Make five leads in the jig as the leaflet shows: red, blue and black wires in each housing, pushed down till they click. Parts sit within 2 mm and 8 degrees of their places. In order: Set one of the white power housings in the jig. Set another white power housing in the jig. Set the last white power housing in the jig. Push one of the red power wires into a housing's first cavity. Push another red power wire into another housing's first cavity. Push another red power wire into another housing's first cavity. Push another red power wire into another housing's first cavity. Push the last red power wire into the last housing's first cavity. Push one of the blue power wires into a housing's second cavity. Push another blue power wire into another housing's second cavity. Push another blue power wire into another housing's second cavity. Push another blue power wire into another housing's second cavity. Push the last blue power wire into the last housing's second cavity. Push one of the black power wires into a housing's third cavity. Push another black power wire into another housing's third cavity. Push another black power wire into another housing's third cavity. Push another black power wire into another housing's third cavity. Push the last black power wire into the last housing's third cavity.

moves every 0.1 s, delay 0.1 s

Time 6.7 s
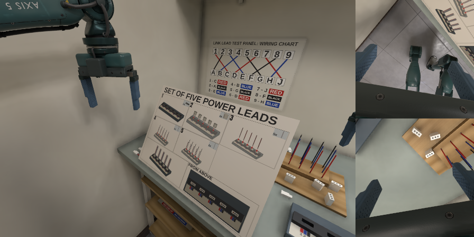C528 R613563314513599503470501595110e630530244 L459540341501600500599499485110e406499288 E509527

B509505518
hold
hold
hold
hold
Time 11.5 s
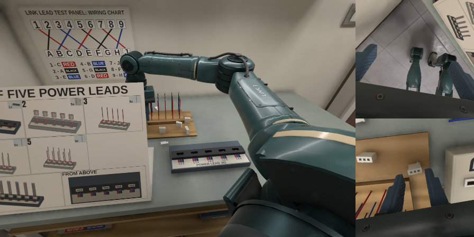C536 R466590370501600500402501479032e536534346 L384537267500600500574500568110e392496193 E457535

hold
R500508500
R500515500
R500516500
R500512500
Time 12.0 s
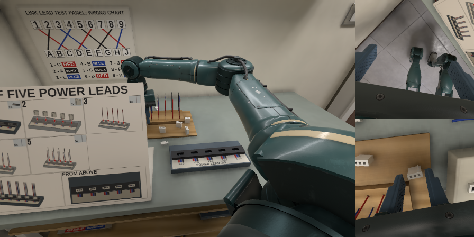C536 R466594370501600500402501479032e536537346 L384537267500600500574500568110e392496193 E457535

R500507500
hold
hold
R500500500500500500468
hold
hold
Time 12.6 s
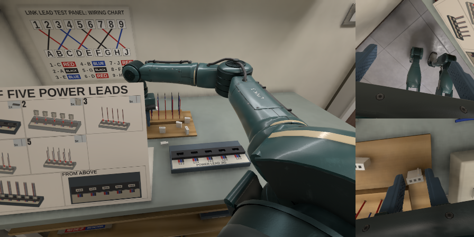C536 R466596370501600500402501479027e536537346 L384537267500600500574500568110e392496193 E457535

hold
R500498500
R500491500
R502483499
R513478494e514488499
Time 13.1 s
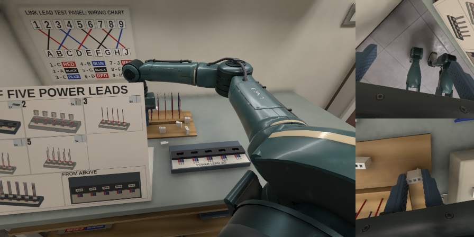C536 R466594370501600500402501479023e537536346 L384537267500600500574500568110e392496193 E457535

R527478489500501500500
R540486484500502500500
R548494480500502500500
R551498479
R552499479499502500500
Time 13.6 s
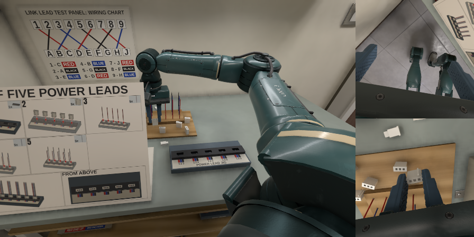C536 R484586362500600501402501482023e560535343 L384537267500600500574500568110e392496193 E457535

R552499479
R553500478500502499500
R552500478500502499500
R552499479499502500500
R553499479499502500500
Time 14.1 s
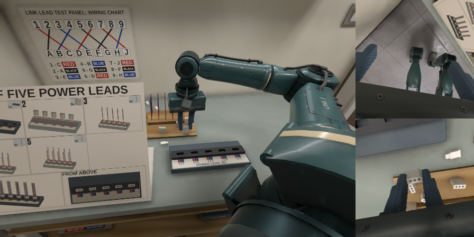C536 R512585350500600500401500485023e587540329 L384537267500600501574499568110e392496193 E457535

R552499479500502500500
R552500479500502499500e537518455
R550500480500502499500
R543502482499502500500
R535505485e519507461
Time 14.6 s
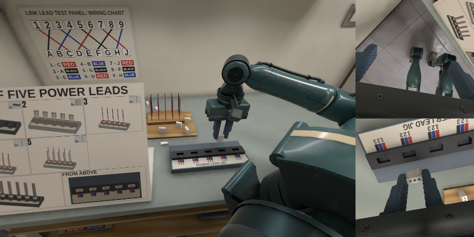C536 R540585339500600501401500489023e606550305 L384537267500600500574500568110e392496193 E457535

R522507491e514500472
R510508496e506499486
R503506500500501499500
R500502501
hold
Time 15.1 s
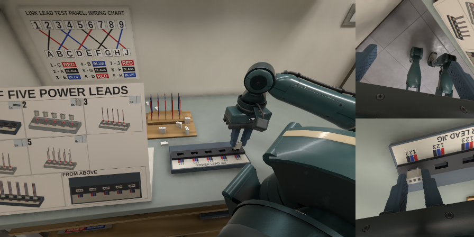C536 R548588335501600500400500490023e610550297 L384537267500600501574500568110e392496193 E457535

hold
R500501501
R500502502
R500503501499500500500
R500503500
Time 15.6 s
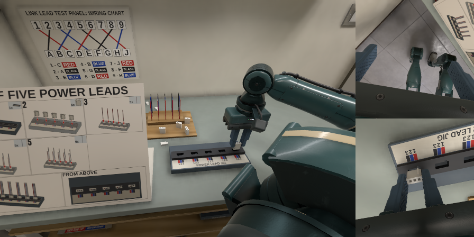C536 R548589336501600499400500490023e610550297 L384537267500600500574500568110e392496193 E457535

R500504500
R500505500
R500507500
R500508500
hold
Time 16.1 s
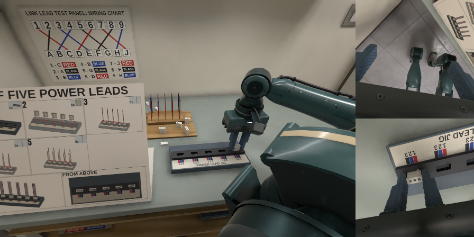C536 R548593336501600499400501490023e610550297 L384537267500600501574500568110e392496193 E457535

hold
R500501500
hold
R500501500500500500510
R500501500500500500508
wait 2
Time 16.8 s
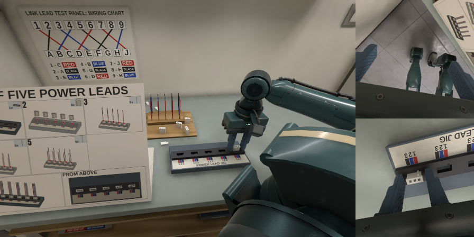C536 R548593336501600499400501490033e610550296 L384537267500600500574500568110e392496193 E457535

R500498500
R500491500
R499483501
R491478504e496491514
R481478508500501500500
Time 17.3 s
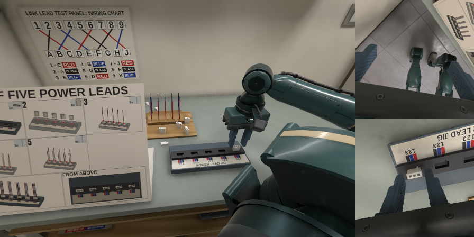C536 R546586337500600499400500490031e609548299 L384537267500600500574500568110e392496193 E457535

R467486514500502500500
R456495520500503500500
R452500522500503500500
R451502522500503500500
R451502522501503500500
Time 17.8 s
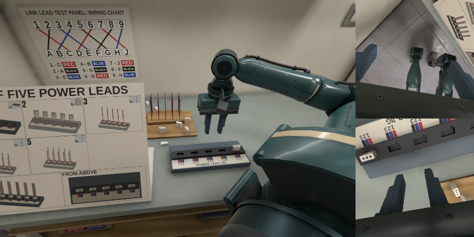C536 R524583347501600499400501495031e593542323 L384537267500600501574500568110e392496193 E457535

R450502522501504500500
R451502522501504500500
R452503522500503501500e455493526
R453503522500503501500
R456503521501503500500
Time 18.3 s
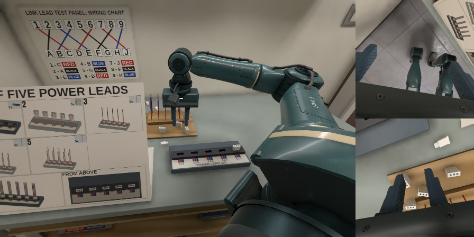C536 R495585360501600499400501502031e569539340 L384537267500600500574500568110e392496193 E457535

R464506516501502500500
R474508512501502501500
R487510507
R496510503
R500506501
